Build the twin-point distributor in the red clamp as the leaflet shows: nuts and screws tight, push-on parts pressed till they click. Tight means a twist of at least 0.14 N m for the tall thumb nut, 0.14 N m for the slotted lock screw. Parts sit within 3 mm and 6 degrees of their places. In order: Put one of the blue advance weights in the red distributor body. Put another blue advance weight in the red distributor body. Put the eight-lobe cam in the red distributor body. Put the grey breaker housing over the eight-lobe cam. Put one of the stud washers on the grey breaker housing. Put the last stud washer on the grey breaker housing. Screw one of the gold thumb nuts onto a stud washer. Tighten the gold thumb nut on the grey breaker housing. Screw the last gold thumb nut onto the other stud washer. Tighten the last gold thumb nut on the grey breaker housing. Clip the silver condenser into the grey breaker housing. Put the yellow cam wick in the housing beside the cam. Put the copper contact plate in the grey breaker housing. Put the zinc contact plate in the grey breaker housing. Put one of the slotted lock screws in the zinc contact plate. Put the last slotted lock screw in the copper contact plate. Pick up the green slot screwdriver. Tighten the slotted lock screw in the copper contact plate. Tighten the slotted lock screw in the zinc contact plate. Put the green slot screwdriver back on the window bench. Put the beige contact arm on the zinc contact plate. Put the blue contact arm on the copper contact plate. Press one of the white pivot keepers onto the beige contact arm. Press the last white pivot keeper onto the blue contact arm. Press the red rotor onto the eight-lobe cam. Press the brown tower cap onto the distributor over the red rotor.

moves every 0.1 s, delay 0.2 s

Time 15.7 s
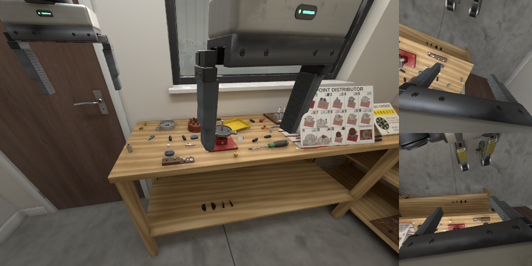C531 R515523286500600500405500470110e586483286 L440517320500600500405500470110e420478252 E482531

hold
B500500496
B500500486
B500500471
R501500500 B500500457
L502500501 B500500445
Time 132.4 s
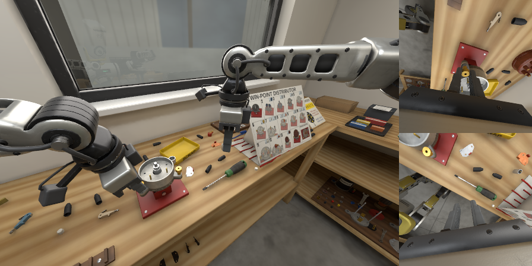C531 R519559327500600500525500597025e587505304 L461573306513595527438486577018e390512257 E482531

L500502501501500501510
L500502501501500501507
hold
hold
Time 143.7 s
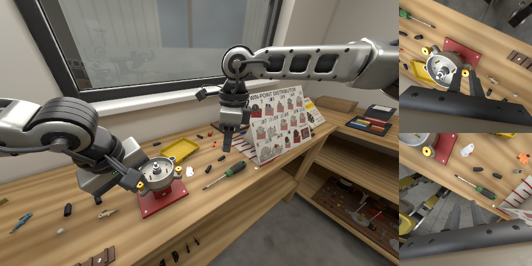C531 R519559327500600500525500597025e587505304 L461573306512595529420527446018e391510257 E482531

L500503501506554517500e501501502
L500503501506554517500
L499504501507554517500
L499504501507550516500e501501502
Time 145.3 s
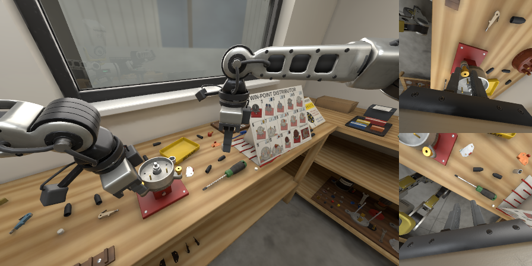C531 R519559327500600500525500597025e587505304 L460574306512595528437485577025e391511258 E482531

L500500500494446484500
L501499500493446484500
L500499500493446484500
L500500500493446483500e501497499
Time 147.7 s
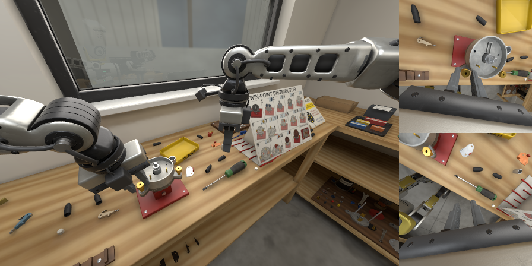C531 R519559327500600500525500597025e587505304 L460574306511595528586476545025e393506256 E482531

hold
hold
L500500500501504501500
L500500500503522506496
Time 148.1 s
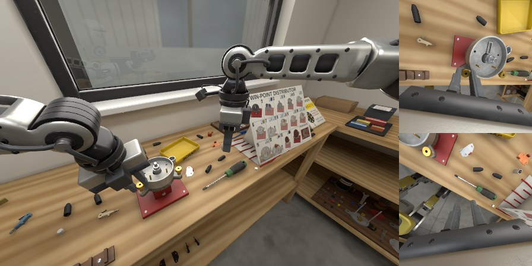C531 R519559327500600500525500597025e587505304 L460574306511595528586476545019e393506256 E482531

L500500500505542512500e499501499
L500500500506552515500
L500501500507554516500
L499501500507554516500e498503500
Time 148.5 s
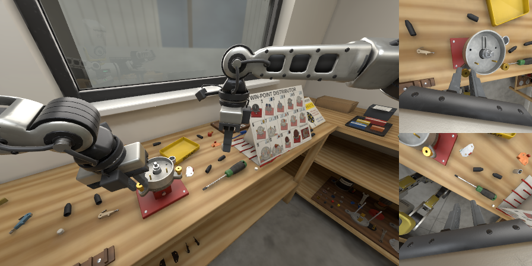C531 R519559327500600500525500597025e587505304 L461573306512595528597483515019e392506256 E482531

L499501500507554517500
L499501500507554517500
L499501500507554517500
L499500500507554517500e501501501
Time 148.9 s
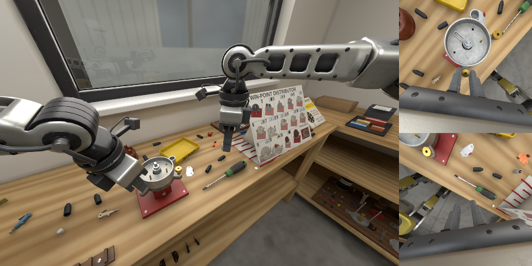C531 R519559327500600500525500597025e587505304 L461573306512595529580508441018e392507256 E482531

L499501501507554517500
L499501501507554517500
L499501501507554516500e499502500
L499501501507554516500
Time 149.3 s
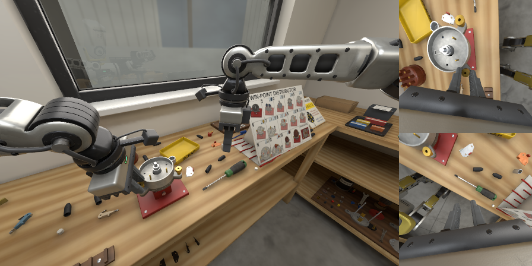C531 R519559327500600500525500597025e587505304 L461573306512595529511527404019e391509257 E482531

L499501501507554517500
L499501501507554517500
L499501501507554517500e500501501
L500501501507554516500
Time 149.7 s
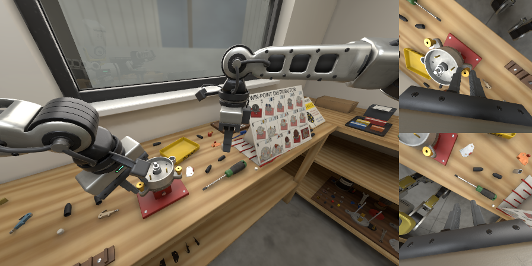C531 R519559327500600500525500597025e587505304 L460573306512595529434529430019e391510257 E482531

L500501501507554517500
L500502501507554517500e501501501
L499501500507554517500
L499501500506554517500
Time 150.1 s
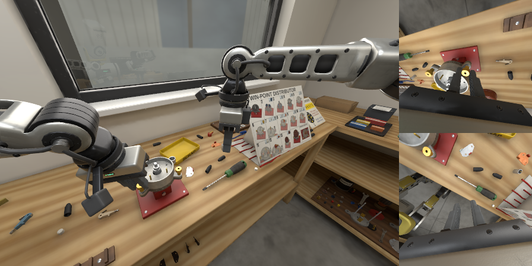C531 R519559327500600500525500597025e587505304 L461574306512595529401512502018e390511257 E482531

L499501500506551516500
L499500501504532510500e500499500
L499500501502512504500
hold
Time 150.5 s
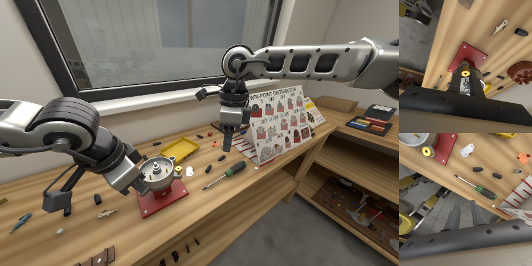C531 R519559327500600500525500597025e587505304 L461574306512595528430488571019e390512257 E482531

hold
L499500501500500501510
L499500501500500500507
L500500500500496499500
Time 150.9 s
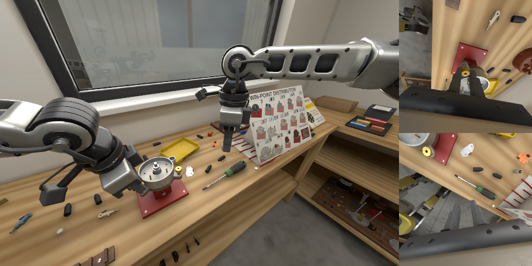C531 R519559327500600500525500597025e587505304 L460574306512595528439485578018e390512257 E482531

L501500499498477494500
L501500500495458488500
L500500500494448484500e501497499
L500500500494446483500
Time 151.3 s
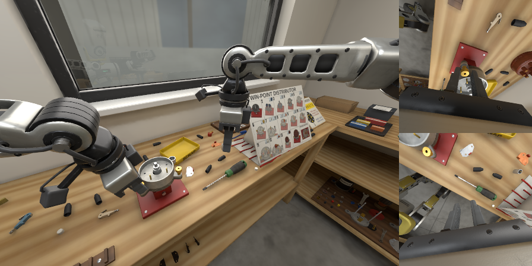C531 R519559327500600500525500597025e587505304 L460574306512595528429488569025e391511257 E482531

L500500500493446484500
L500500500493446484500e501498500
L500500500493446483500
L500500500494446483500
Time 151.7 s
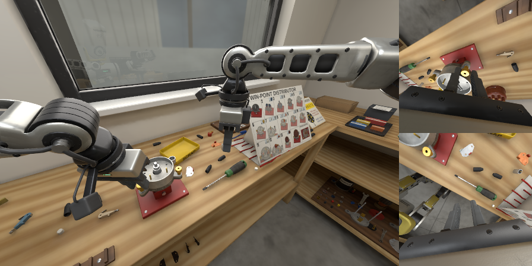C531 R519559327500600500525500597025e587505304 L460574306512595529401512500025e391511257 E482531

L500500500494446484500e500496499
L501500500493446484500
L501500500493446483500
L500500500493446483500e501497499
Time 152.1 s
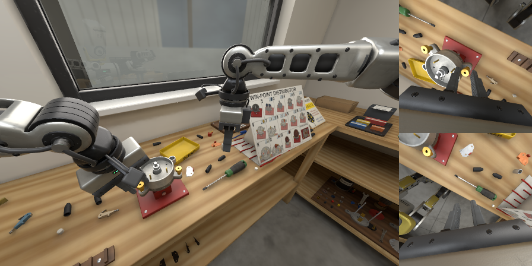C531 R519559327500600500525500597025e587505303 L460574306512595529436529429025e391510257 E482531

L499500500493446484500
L500500500493446484500
L500500500494446484500e501497499
L500500500494446484500
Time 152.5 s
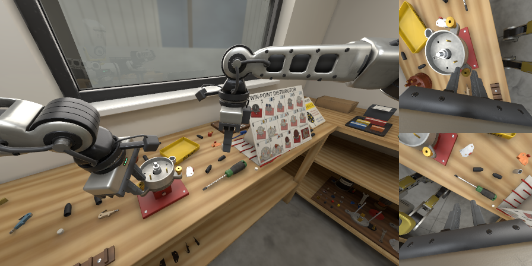C531 R519559327500600500525500597025e587505304 L460574306512595528512527404025e391509257 E482531

L500500500493446484500
L500500500493446483500e501496499
L500500500494446484500
L500500500493446484500
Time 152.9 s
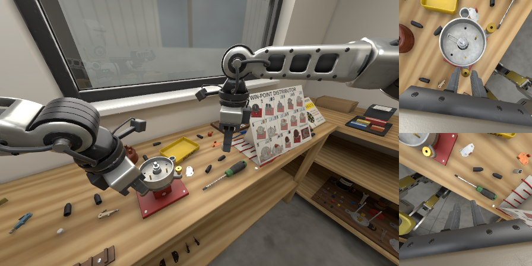C531 R519559327500600500525500597025e587505304 L460574306512595528581507442025e392508257 E482531

L500500500493446484500e502496499
L500500500494449485500
L500500500496468490500
L500500500499488496500
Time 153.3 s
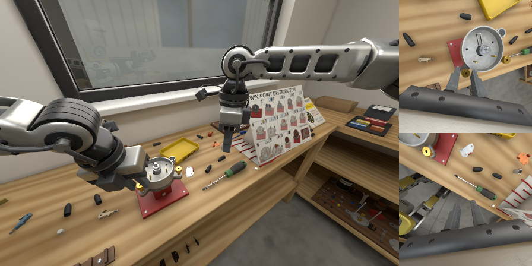C531 R519559327500600500525500597025e587505304 L460574306512595528597483517025e392506256 E482531

hold
L500500500500500500491
hold
hold
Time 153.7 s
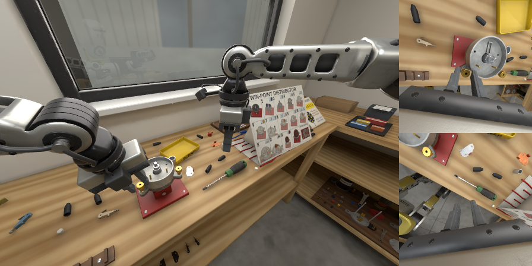C531 R519559327500600500525500597025e587505303 L460574306512595529586476544025e392505256 E482531

hold
L500500500500504501496
L500500500503522507500
L500500500505541513500
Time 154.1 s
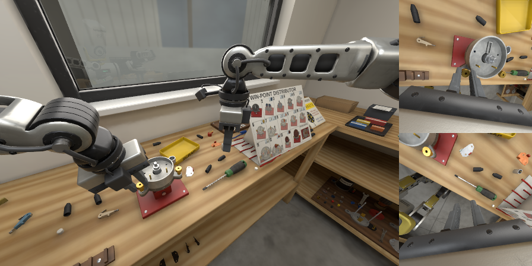C531 R519559327500600500525500597025e587505304 L460574306512595529586476544019e392505256 E482531

L500500500507552516500e499501500
L500501500507554516500
L499501500507554516500
L499501500506554517500
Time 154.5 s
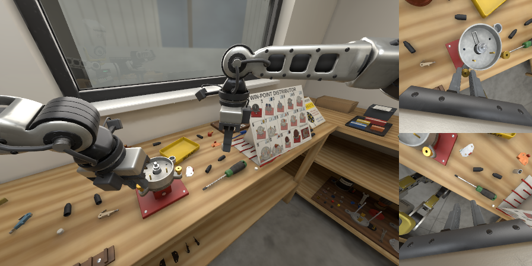C531 R519559327500600500525500597025e587505304 L461573306512595529599492486018e392506256 E482531

L499500500506554517500e500501501
L499500500507554517500
L499501500507554517500
L499501501507554517500e500502501
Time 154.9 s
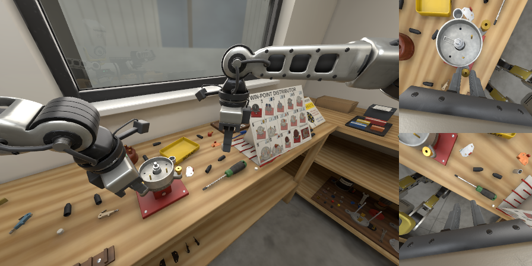C531 R519559327500600500525500597025e587505304 L461573306512595528558516420019e392508257 E482531

L500501501507554516500
L500501501507554516500
L500502501507554516500e500502501
L499502502507554516500
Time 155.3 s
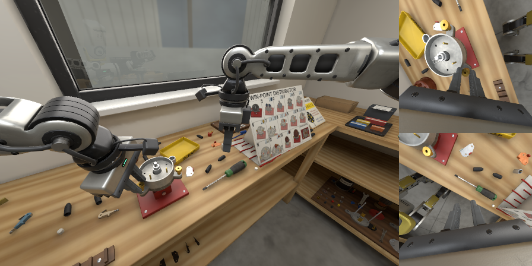C531 R519559327500600500525500597025e587505304 L461573306512595528480530407018e391509257 E482531

L500502502505542513500
L501502502503521507500
L501503502
hold
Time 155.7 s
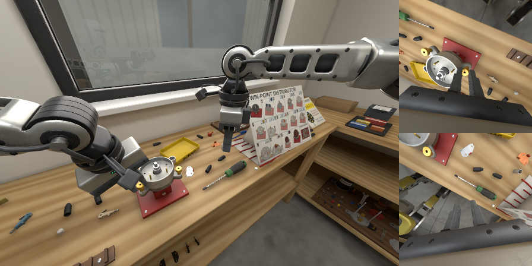C531 R519559327500600500525500597025e587505304 L460573306512595528422527443016e391510257 E482531

L500500501500500500500
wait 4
L501502501
L502504502500503501500
L502504502502520506500
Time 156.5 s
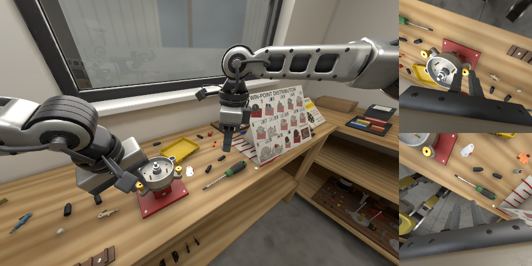C531 R519559327500600500525500597025e587505304 L460573306512595529421526445016e391510257 E482531

L502504502505539511500
L502504501506549514500
L501505500506551515500e502502502
L501505500506552516500e501500501
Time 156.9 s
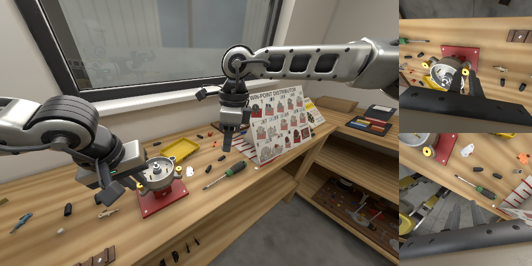C531 R519559327500600500525500597025e587505304 L460573306512595529404519478017e391511257 E482531

L501506500506552516500
L501506500505551516500
L499507499505547515500
L500506501503530510500
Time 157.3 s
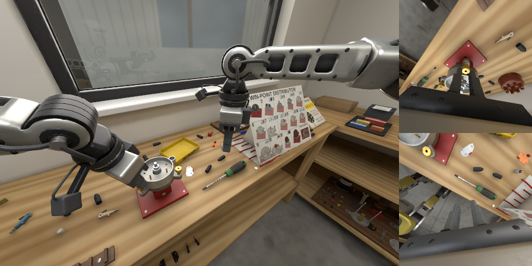C531 R519559327500600500525500597025e587505304 L461572306512595529414496551017e390511257 E482531

L500505502501512504500
hold
hold
L500505502500500500509
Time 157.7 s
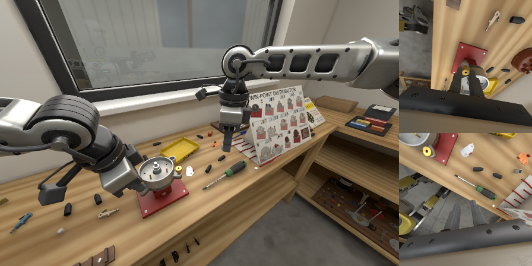C530 R519559327500600500525500597025e587505304 L461573306512595529439484577017e390512258 E482531

hold
L500503501
hold
L500500500500496499500
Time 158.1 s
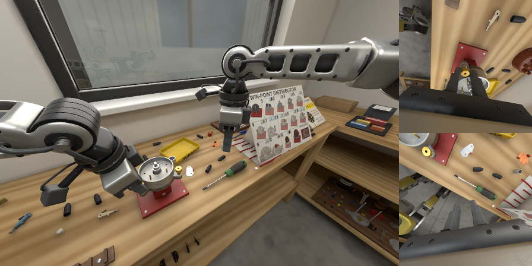C531 R519559327500600500525500597025e587505303 L461574306512595529439484577025e390512258 E482531

L500500500497478493500e501496499
L500500500495459487500
L500499500494449485500
L500500500493447484500
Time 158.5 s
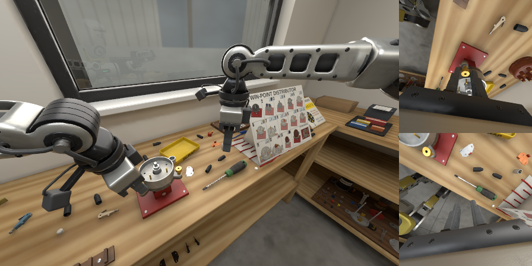C531 R519559327500600500525500597025e587505303 L461574306512595529423491563026e391512258 E482531

L500500500493447484500e501497500
L500500500493447484500
L500500500494447484500
L500501500494447484500e500498499
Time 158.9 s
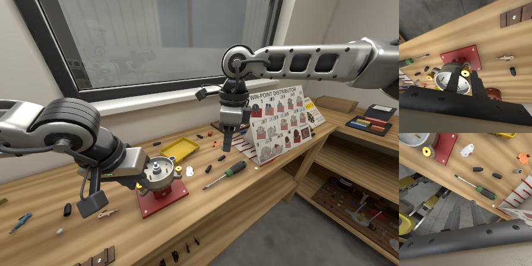C531 R519559327500600500525500597025e587505303 L461574306512595528401515491026e391511258 E482531

L500500500493447484500
L500500500493447484500
L500500500494446483500e501497499
L500500500494446484500
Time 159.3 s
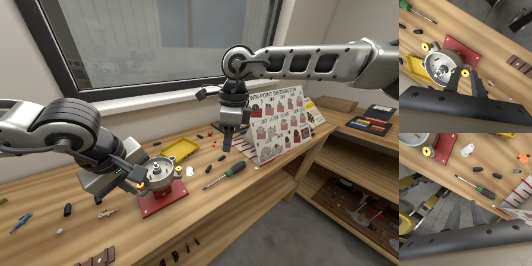C531 R519559327500600500525500597025e587505304 L461574306512595528442530424026e391510257 E482531

L500500500493447484500
L500500500493447484500
L500500500494447484500e500496498
L500500500494447484500
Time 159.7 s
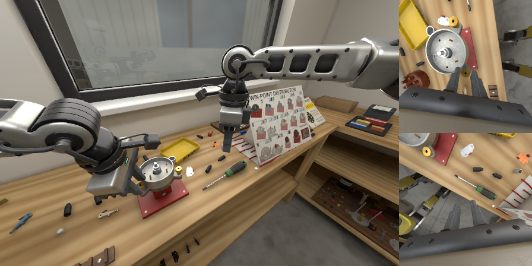C531 R519559327500600500525500597025e587505304 L461574306512595528519526405026e391510257 E482531

L500500500493447484500
L500500500493447484500e501496499
L500500500494446484500
L500500500494446484500
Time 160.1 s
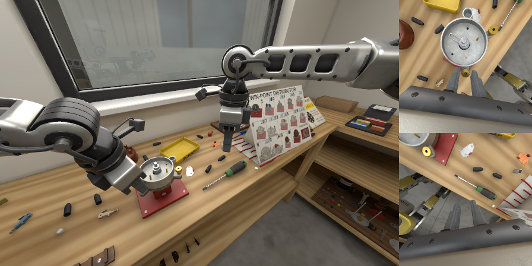C531 R519559327500600500525500597025e587505304 L461574306512595528584505446026e391509257 E482531

L500500500493447484500
L500500500493447484500e501496499
L500500500494447484500
L500500500494447484500
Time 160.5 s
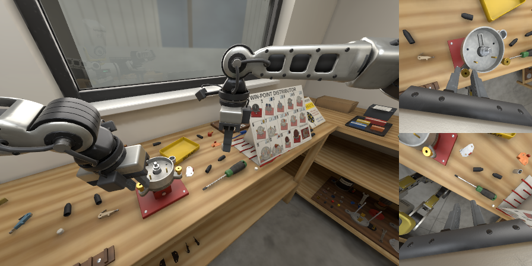C531 R519559327500600500525500597025e587505303 L461574306512595528596482521026e392508257 E482531

L500500500493447484500e502496500
L500500500493447484500
L500500500493447484500
L500500500494450485500e502496499
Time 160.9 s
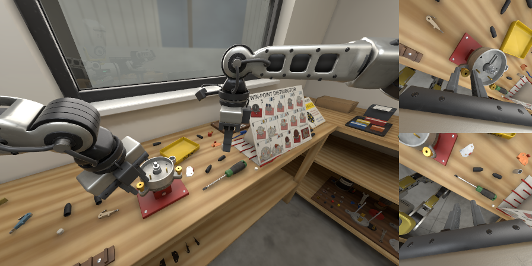C531 R519559327500600500525500597025e587505303 L461574306512595528547469583026e392506256 E482531

L500500500496468490500
L500500500499488496500
hold
L500500500500500500491
